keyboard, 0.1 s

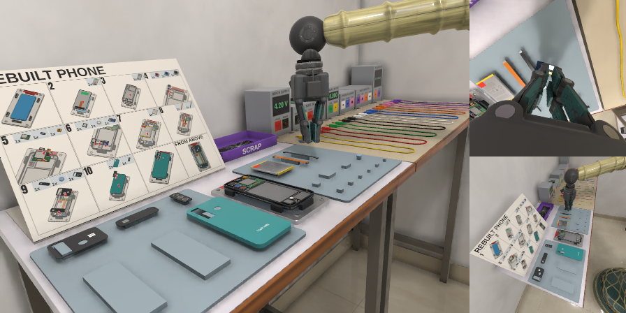R 173 199 790, 0 100 -7, 100 0 1, 8. Camera 1140, -2 29 96, 100 7 0

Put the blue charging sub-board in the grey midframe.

> a5 s14 e7 x1
